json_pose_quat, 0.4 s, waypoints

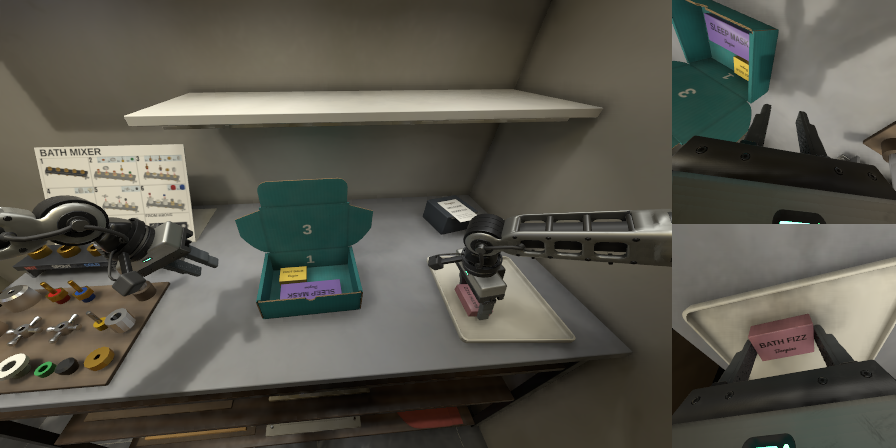R 390 -381 822, -3 -26 -97, 99 -11 0, 77. L 478 221 931, 30 -43 -85, 0 89 -45, 36. Base. Head -8 38. Camera 125 -12 1292, 78 -11 -62, -14 -99 0
{"right": {"position": [0.390, -0.381, 0.822], "rotation": [0.088, 0.740, 0.659, -0.097], "gripper": 0.077}, "left": {"position": [0.478, 0.221, 0.931], "rotation": [0.146, -0.033, 0.962, -0.229], "gripper": 0.036}, "base": [0.000, 0.000, 0.000], "head": [-0.140, 0.664]}

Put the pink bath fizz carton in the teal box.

{"right": {"position": [0.390, -0.381, 0.834], "gripper": 0.072}}
